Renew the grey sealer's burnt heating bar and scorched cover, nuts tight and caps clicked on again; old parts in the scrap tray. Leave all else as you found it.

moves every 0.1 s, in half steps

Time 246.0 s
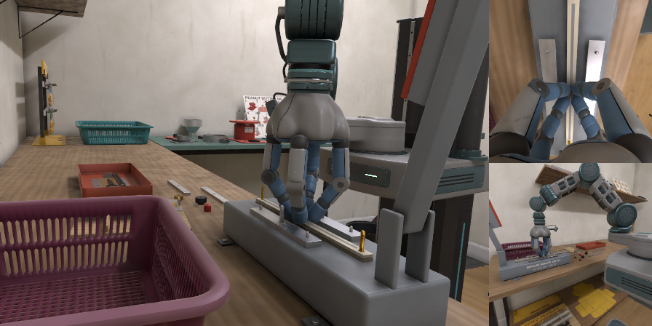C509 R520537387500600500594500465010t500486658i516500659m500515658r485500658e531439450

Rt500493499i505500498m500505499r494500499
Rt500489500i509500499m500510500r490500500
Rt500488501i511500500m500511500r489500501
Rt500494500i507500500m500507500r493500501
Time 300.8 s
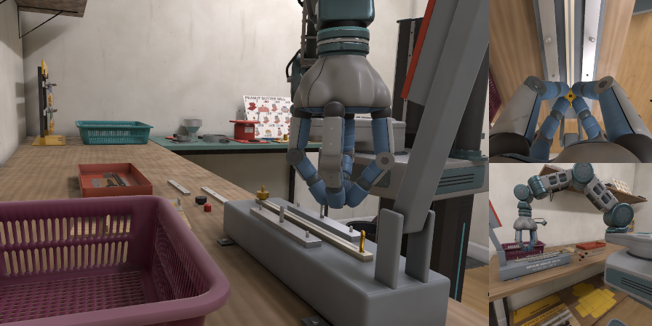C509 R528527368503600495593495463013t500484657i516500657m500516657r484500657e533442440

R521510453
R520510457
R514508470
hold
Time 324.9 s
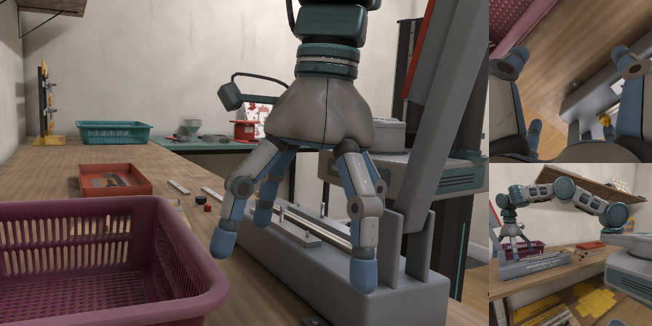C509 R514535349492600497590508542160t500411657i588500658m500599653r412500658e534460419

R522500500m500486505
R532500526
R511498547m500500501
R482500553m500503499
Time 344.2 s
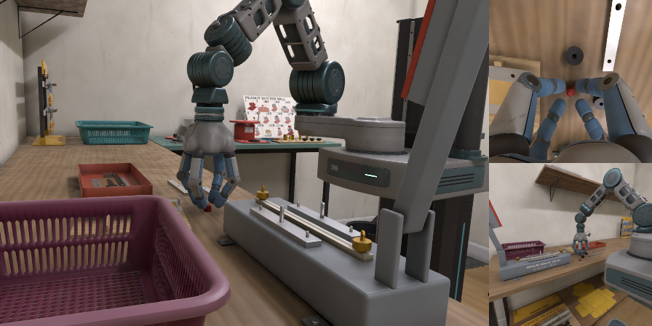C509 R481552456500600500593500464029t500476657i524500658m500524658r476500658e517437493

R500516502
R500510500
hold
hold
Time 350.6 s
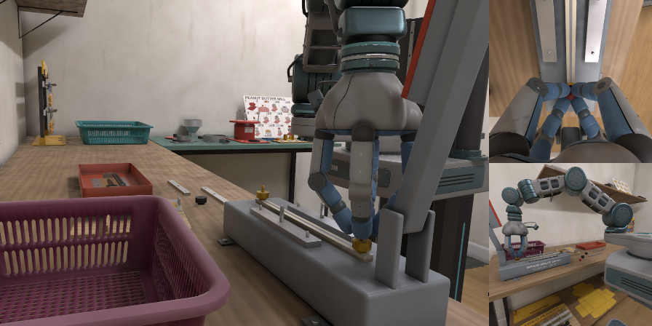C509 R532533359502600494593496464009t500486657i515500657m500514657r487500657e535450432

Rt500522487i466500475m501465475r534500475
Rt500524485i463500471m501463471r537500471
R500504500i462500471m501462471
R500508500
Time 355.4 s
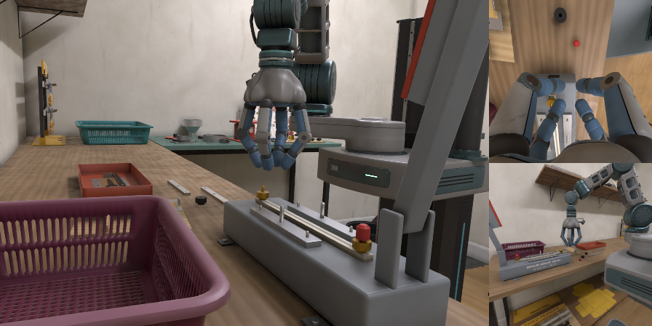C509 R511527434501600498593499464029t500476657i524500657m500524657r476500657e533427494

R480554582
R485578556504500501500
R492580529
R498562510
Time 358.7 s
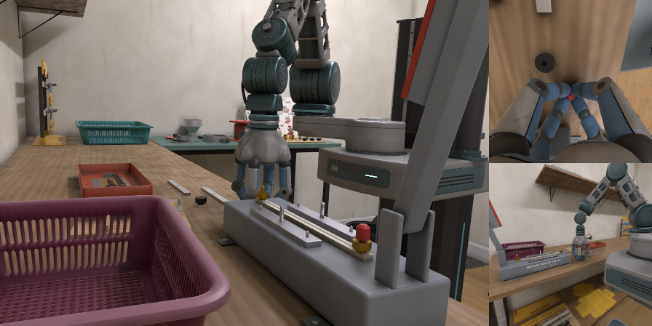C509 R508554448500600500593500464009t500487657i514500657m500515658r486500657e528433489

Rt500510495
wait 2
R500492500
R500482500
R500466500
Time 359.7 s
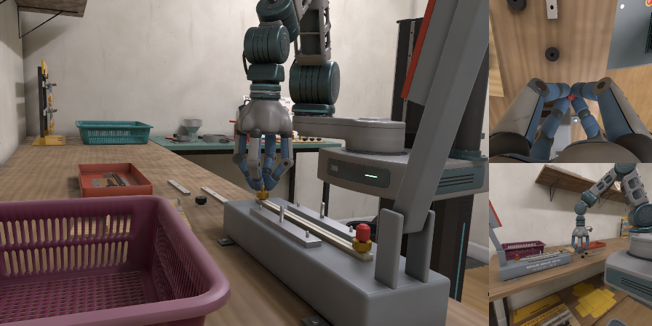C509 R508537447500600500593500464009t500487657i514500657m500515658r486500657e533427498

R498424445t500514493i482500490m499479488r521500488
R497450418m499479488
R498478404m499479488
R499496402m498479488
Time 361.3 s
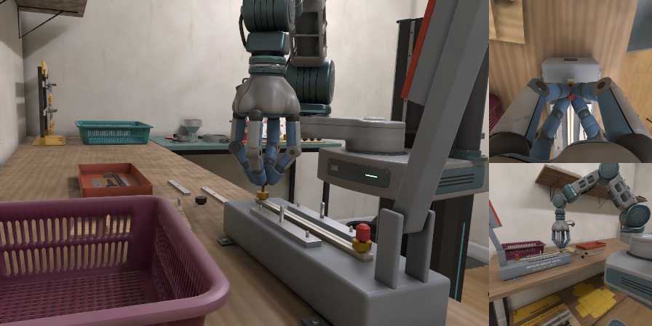C509 R507531416500600500593500464009t500487657i514500657m500515658r486500657e528433477

R500508500t499513493m497479488
R500508500t499513493m497479488
Rt499513493m497479488
Rt499513493m497479488
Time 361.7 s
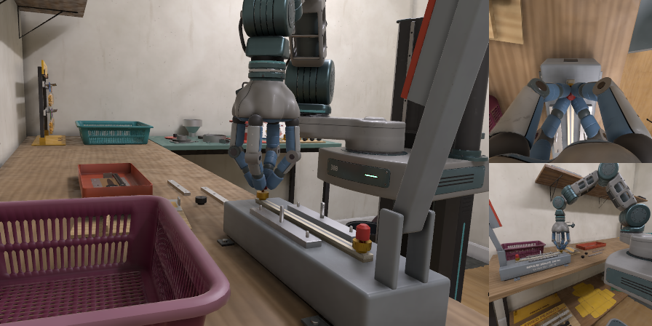C509 R507533416500600500593500464009t500487657i514500657m500515658r486500657e528433476

Rt499513493i483501490m497479488
R500500500t499513493m497479488
Rt499513493m497479488
Rt499521487i472501481m497468478r532501478
Rt499526483i465501474m497461470r538500470
R500502500t499526482i465501473m497461469r539501469
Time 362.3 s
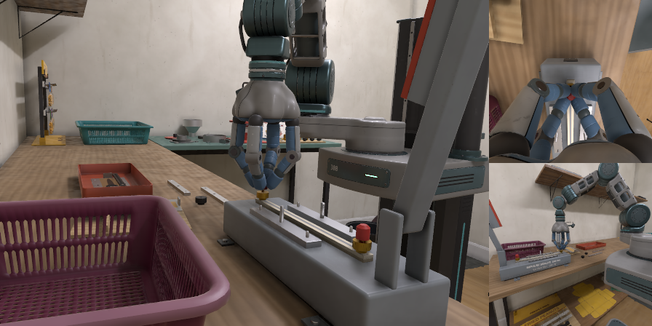C509 R507533416500600500593500464007t500488657i514500657m500514657r487500657e528433476

R500506500t499526483m497461469
R500510500t499525483m497461469
R500510500t499525483m497461469
R500514500t499525483m497461469
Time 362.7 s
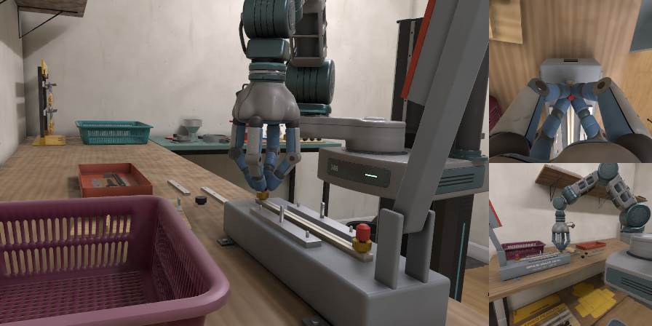C509 R507533416500600500593500464007t500488657i514500656m500514657r487500657e528434476

R500518500t499525484i465501474m497461470
R500520502t499525484i465501474m497461470r538501470
R500524502t500526482i464500472
R500524502
hold
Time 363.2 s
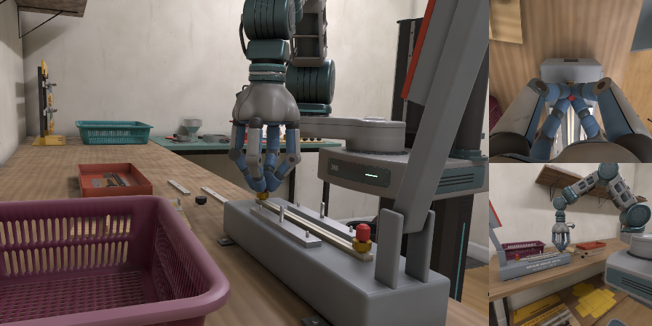C509 R507534416500600499593500464007t500488656i513500656m500514657r487500657e527434476

hold
Rt500519489i473500482m500471481r528500481
R500518502t500506498i492500496m500491496r509500496
R500504502502502500500t500499500i501500500m500501500r499500500
R495488503502508500500t500497500i503500500m500503500r497500500
R475470514502528500500t500495499i505500499m500505499r495500499
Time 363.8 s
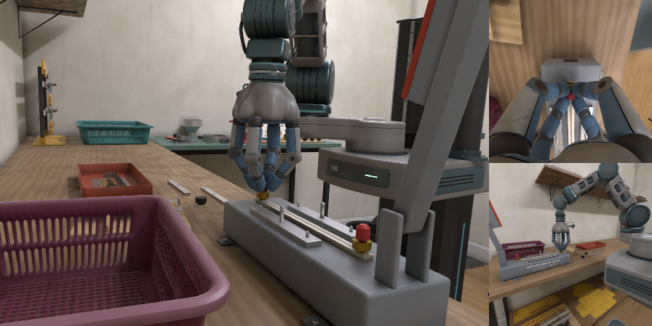C509 R507533416500600500592500461013t500485657i516500657m500517658r484500658e528433477

R448460527500548500500t500481500i519500500m500517499r482500499
R423470542500562500500t500472501i529500501m500530497r471500500
R409486548500570500500t500468501i537500501m500536499r464500500
R405496551500572500500t500463500i539500500m500537499r462500500
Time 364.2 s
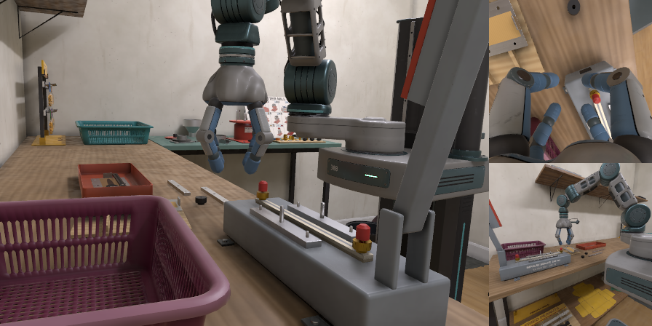C509 R492527424500600500567500426067t500458658i542500658m500544657r459500658e524432482

R403498550500572500500t500461500i539500500m500536501r461500500
R403500550500572500500t500469499i530500499m500529500r469500499
R403502551500572500500i518500499m500518500r481500499
R405512549500572500500
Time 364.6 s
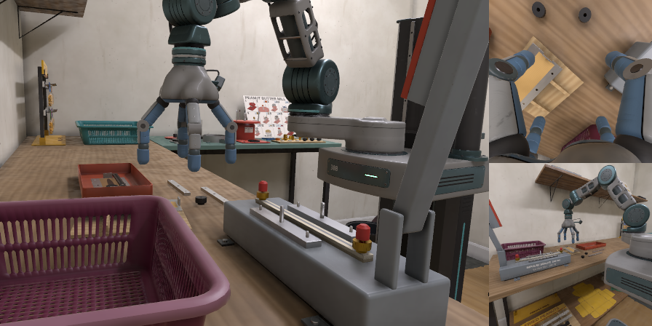C509 R471526435500600500519500402143t500418658i581500658m500581658r420500658e515434485

R411526548502572500500e456528508
R427550539502568502500
R448568529500564502500
R471566513500552502500
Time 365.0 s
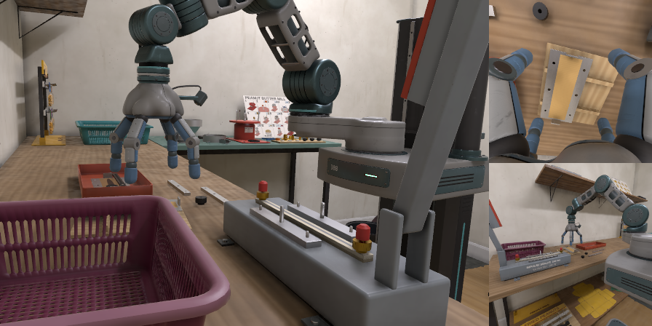C509 R455536444500600500468500405147t500417657i583500657m500583658r417500657e505441485

R489550504500536502500
R500526500500518502500
R502508500
hold
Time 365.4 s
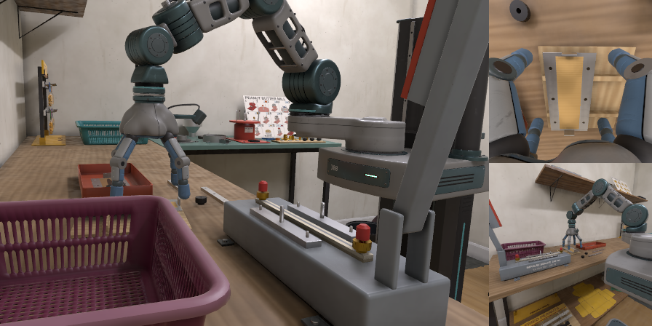C509 R453543444500600500452500412147t500417657i583500657m500583658r417500657e503443484

hold
R498516502
R497532504
R498534502
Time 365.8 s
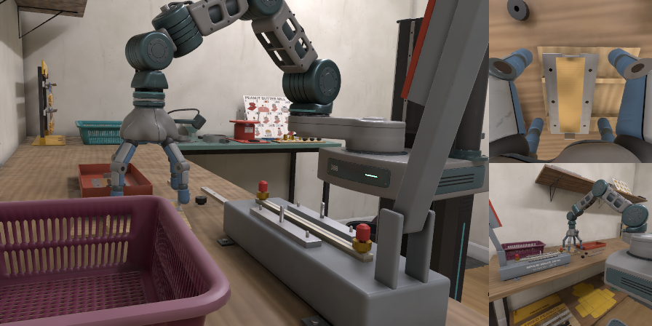C509 R453547445500600500452500412147t500417657i583500657m500583658r417500657e502444483

R498526500500502500500
R500522500
R500518500
R500510502
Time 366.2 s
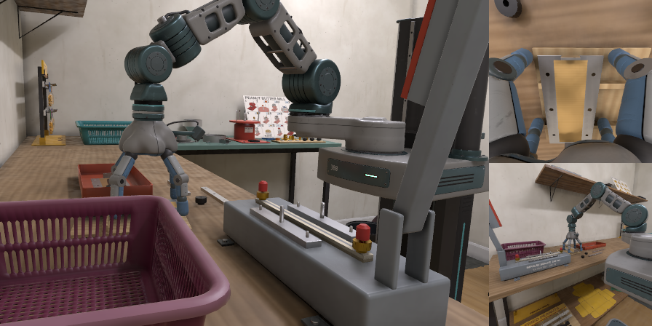C509 R453552445500600500451500413147t500417657i583500657m500583658r417500657e500447482

R500504500
hold
hold
Rt500506500i495500500m500496500r506500500
hold
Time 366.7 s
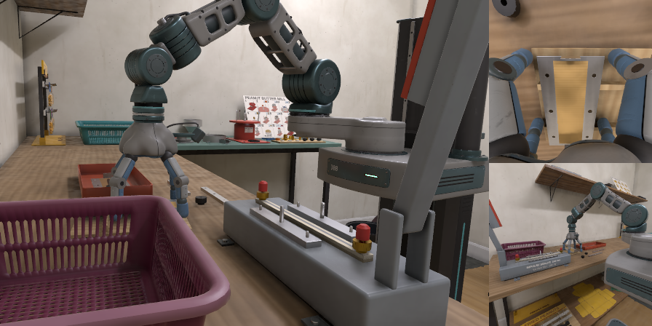C509 R453552445500600500451500413147t500417657i583500657m500583658r417500657e500447482

Rt500506500i495500500m500496500
Rt500506500i495500500m500496500r505500500
Rt500506500i495500500m500496500r505500500
Rt500506500i495500500m500496500r506500500
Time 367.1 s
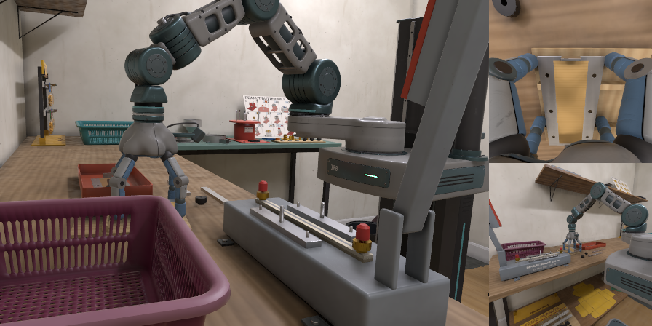C509 R453552445500600500451500413132t500426657i576500657m500577658r425500657e500447482

Rt500502500i499500500m500496500r506500500
Rt500500501m500496500r506500500
Rt500504501i494500501r505500501
Rt500510500i486500501m500490501r511500501
Rt500514500i479500501m500482501r518500501
Rt500513500i479500501m500481502r519500501
hold
Rr518500500
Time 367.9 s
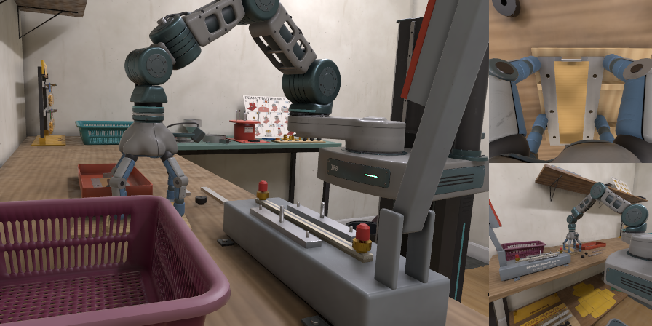C509 R453552445500600500451500413124t500430657i573500658m500574658r430500658e500447482

hold
Rm501482501
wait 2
R500498500
R500488500500498500500
R500474500500494500500
R500456500500484500500
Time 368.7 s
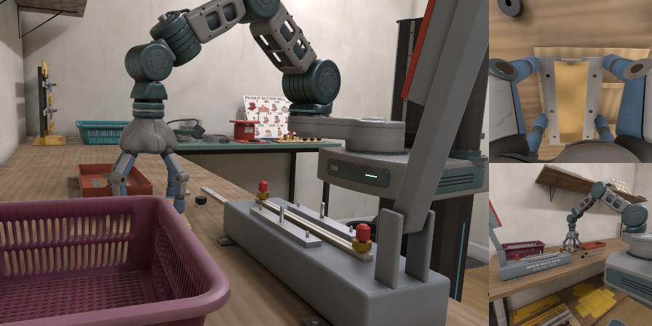C509 R453549445500600500453500412124t500430657i573500658m500574658r430500658e501446483

R500436500500472500500
R504416499500458500500m501482501
R512404492500450498500m501482501
R531414475500448498500m501482501e531474508
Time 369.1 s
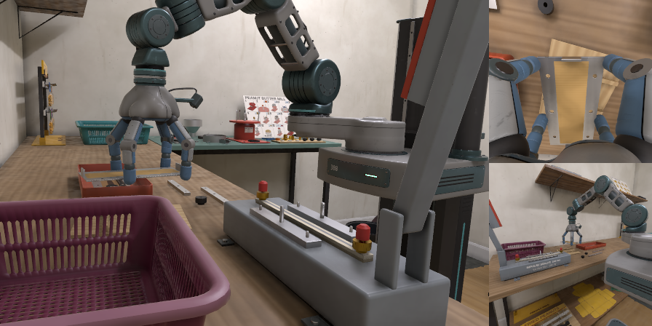C509 R454533444500600500480500402124t500430657i573500658m500574658r430500658e506439486

R553432457500448500500m502482501e537478499
R574462445502446500500m502482501e543482490
R583486437502446500500m502482501
R586498435500446500500m502482501
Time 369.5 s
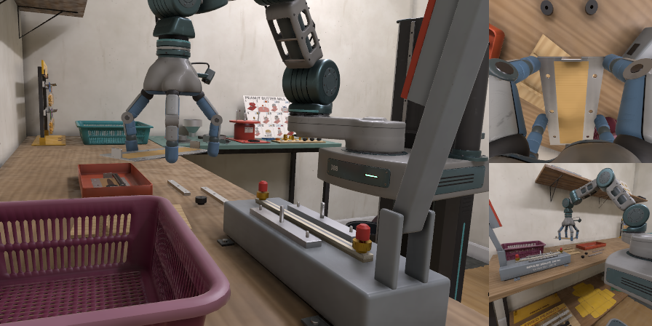C509 R468523433500600500520500402124t500430657i573500658m500574658r430500658e514435484

R584500435500448500500m502482501
R584500437500448498500m502482501
R586500435500446498500m502482501
R586500435498446500500m502482501
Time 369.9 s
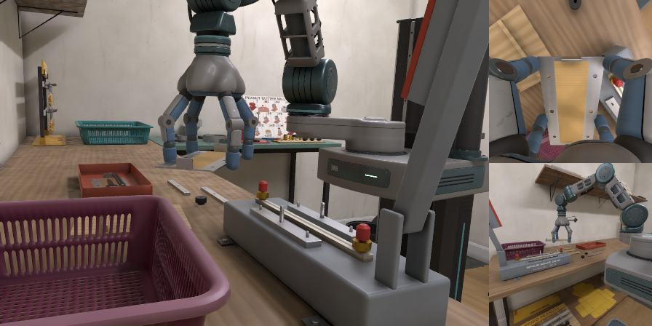C509 R485523421500600501553500415124t500430657i573500658m500574658r430500658e521433478

R586498435498448500500m502482501
R585500437500448498500m502482501
R583500437500448500500m502482501
R576504443500454500500m502482501
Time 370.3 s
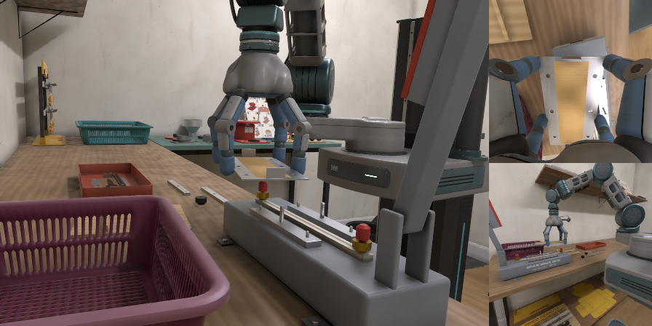C509 R505523405500600500585500447124t500430657i573500658m500574658r430500658e527433470

R564512453500462500500m502482501e519512465
R541524469498476500500m503482501e511516476
R517530485m503482501e503516486
R505520497m503482501e499508494
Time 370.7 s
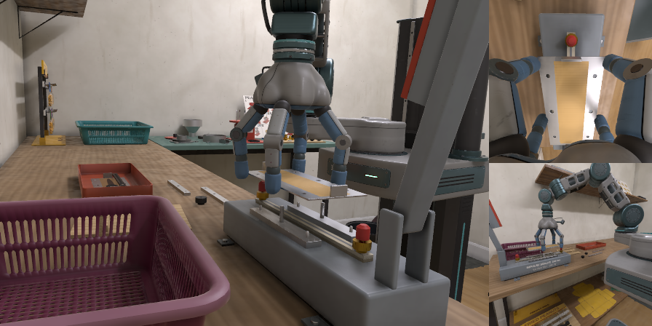C509 R515528398500600500593500464124t500430657i573500658m500574658r430500658e529436464

Rm503482501
Rm503482501
Rm503482501
R498500500m503482501
R500504498m503482501
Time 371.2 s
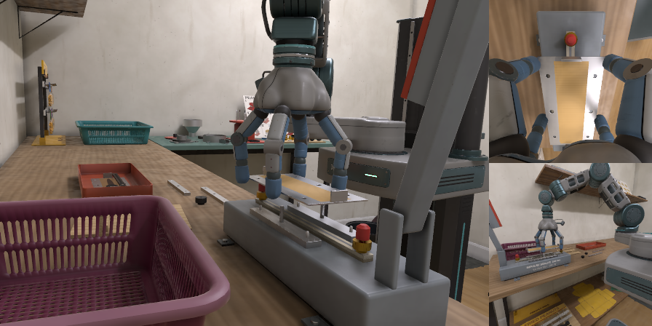C509 R515529398500600499593500464124t500430657i573500658m500574658r430500658e529437464

R501506494m503482501
R503508493m503482501
R503508493m503482501
R503508494m503482501
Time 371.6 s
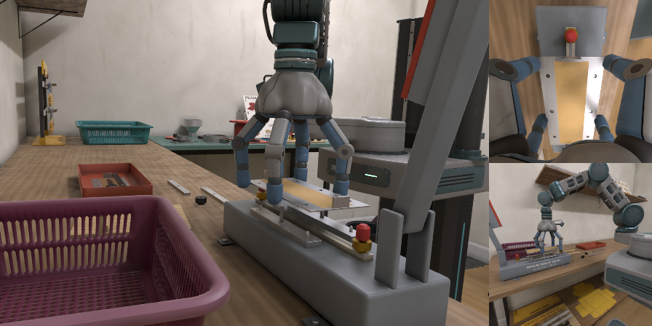C509 R516530397500600499593500464124t500430657i573500658m500574658r430500658e529437462

R501508494m503482501r517499500
R501508494m503482501
R501508494m503483501
R503508494i480499501m503483501
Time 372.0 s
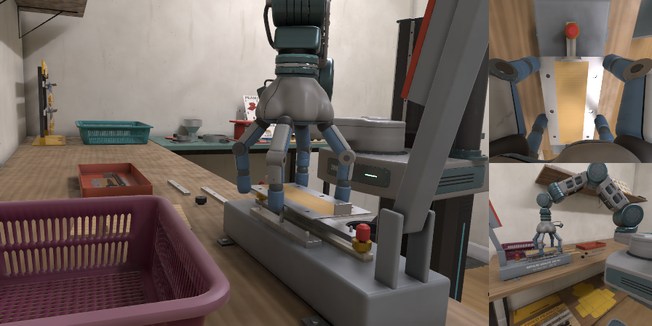C509 R516532395500600499593500464124t500430657i573500658m500574658r430500658e529438460

R503508496i480499501m503483501r517499500
R500510498i480499501m503482501r517499500
R500510500i480499501m504483501r517499500
R500510500i480499501m504483501r517499500
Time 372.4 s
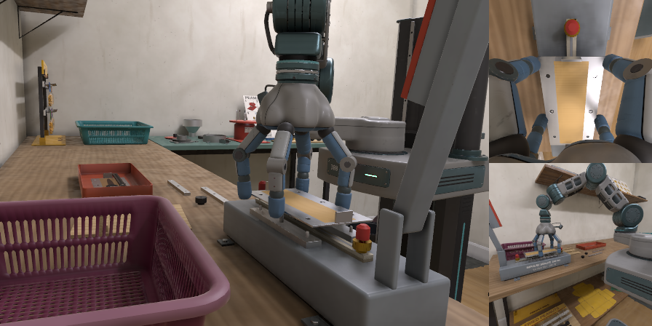C509 R516534395500600499593500464124t500430657i573500658m500574658r430500658e529439459

R500510500m504483500r517499500
R500510500m504483500r517499500
R500510500i480499501m504483501r517499500
R500510500i480499501m504483501r517499500
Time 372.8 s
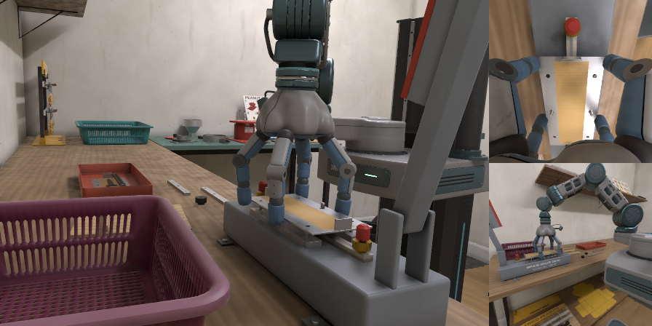C509 R516537395500600500593500464124t500430657i573500658m500573658r430500658e529440458

R500510500i480499501m504483501r517499500
R500510500i480499501m504483501
R500510500i480499501m504483501r516499500
R500506500i480499501m504483501r516499500
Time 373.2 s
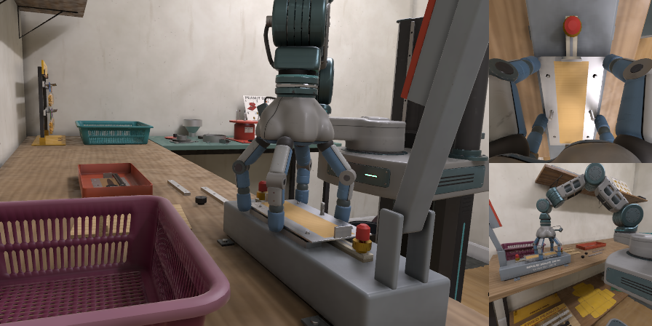C509 R516539395500600499593500464124t500430657i573500658m500573658r430500658e529441458

Ri480499501m504483501r516499500
Ri480499501m504483501r516499500
Ri480499501m504483501r516499500
Rt500509500i485499501m503487501r512499500
Rt500503500i495500500m501496500r504500500
Rt500499500i501500500m500501500r499500500
Rt500497500i503500500m500503500r497500500
Rt500495500i505500500m500505500r495500500
Rt500491500i507500500m500507500r492500500
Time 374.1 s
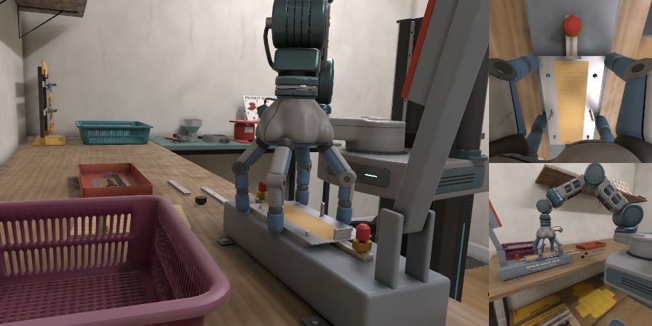C509 R516539395500600499593500464131t500426657i577500657m500577658r427500658e529441458

Ri506500500m500507500
Rt500496500i501500500m500502500r496500500
R500498500t500500501i498500500m500498500
R500486500t500501500
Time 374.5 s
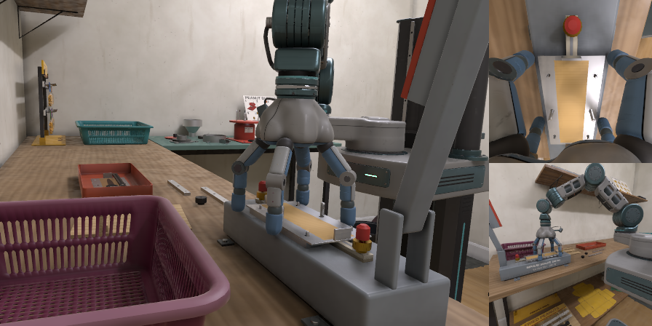C509 R516539394500600499593500464143t500420657i581500657m500582658r421500658e529441458

R500474500
R502470502
R500474500
R500484500
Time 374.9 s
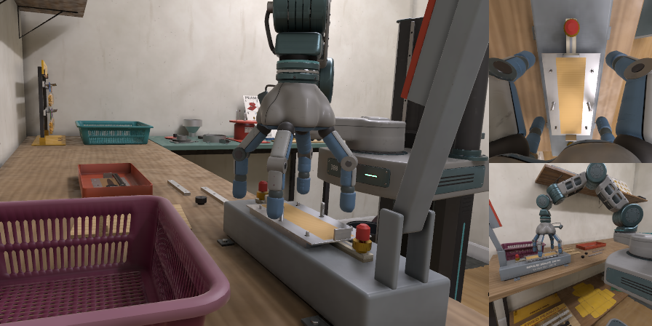C509 R516533395500600499593500464140t500421657i579500657m500580658r421500658e529439460

hold
hold
hold
R493482513t500512500i488500500m500489500r511500500
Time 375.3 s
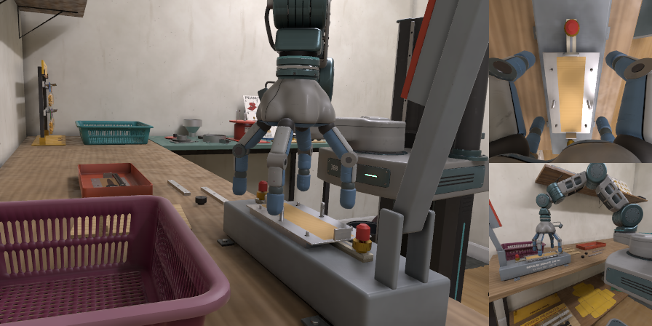C509 R516532395500600499593500464139t500421657i579500657m500579658r421500658e529438460

R484466530
R470468559t500512500i488500500m500489500r511500500
R458480581t500512500i488500500m500489500r511500500
R451490594t500512500i488500500m500489500r511500500
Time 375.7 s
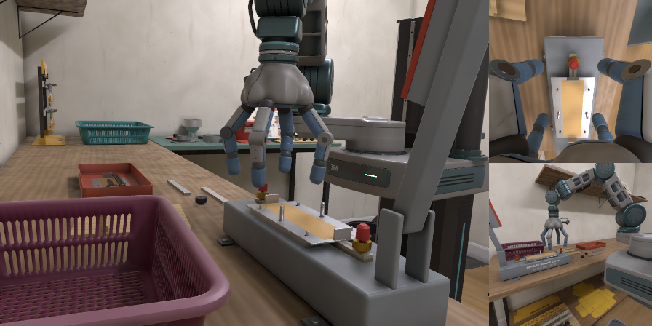C509 R509527409500600499593500464108t500438657i564500658m500565658r435500658e528433471

R449496598t500512500i488500500m500489500r511500500
R449498598t500512500i488500500m500489500r511500500
R449500598t500512500i488500500m500488500r512500500e497492571
R449500598t500512500i488500500m500488500r512500500
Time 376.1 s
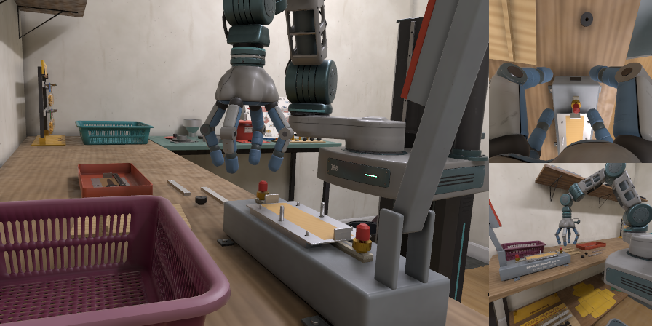C509 R498526430500600499593500464079t500453657i549500658m500552658r448500658e527430487

R449500598t500512500i488500500m500488500r512500500
R449500598t500512500i487500500m500487500r513500500
R449500598t500512500i487500500m500487500r513500500
R449500598t500511500i487500500m500487500r513500500
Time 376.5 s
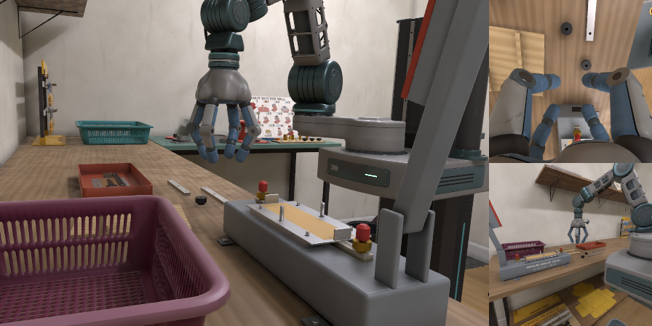C509 R488526449500600499593500464053t500466658i537500658m500539658r461500658e527428500

R449500596t500505500i494500500m500487500r512500500
R450500598t500504500i494500500m500494500r506500500
R450498598502500500500t500501499i498500499m500498499r502500499
R449498598t500505498i493500497m500495497r506500497
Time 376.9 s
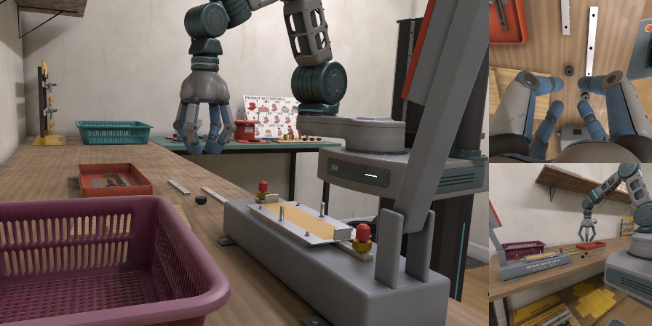C509 R477526470500600499593500464037t500473657i528500658m500529658r471500658e527427510

R449500596t500501500i498500500m500498500r502500500
R449502598
R449504598t500498501m500500501e485514536
R451518594e477518532
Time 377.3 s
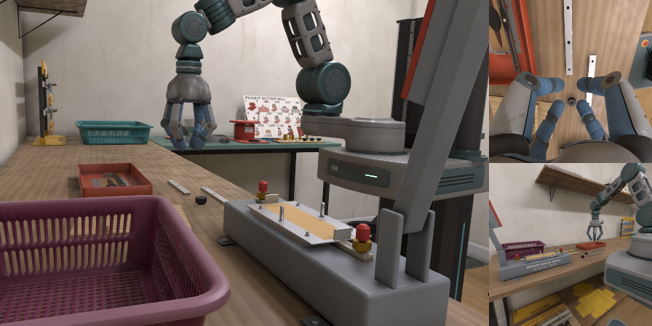C509 R465527494500600499593499464034t500474657i526500658m500527657r473500658e524429518

R457536587e470520527
R466562563e462528517
R478580541e458530506
R490574519e466524497
